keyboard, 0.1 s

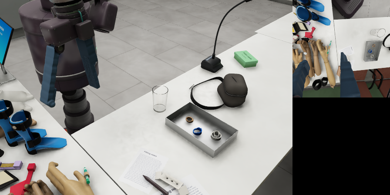R -143 380 563, 13 99 -4, 66 -6 75, 116. Camera 673, 0 60 80, 100 0 0

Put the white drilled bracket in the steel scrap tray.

> d13 f8 s5 i1 e6 l2
